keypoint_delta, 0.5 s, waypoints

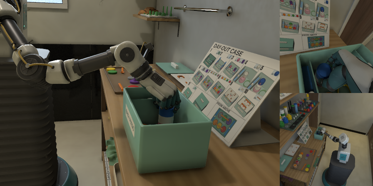R 103 316 745, 19 94 30, 87 -2 -50, 28, tips 16 17 124, 15 74 125, 6 45 63, -10 43 56, -22 42 51. Base. Camera 1186, 2 34 94, 100 -4 0

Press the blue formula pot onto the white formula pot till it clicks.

R501504499510499494484500508t502531492i505469490m500500500r500500501l500500500 B500500500
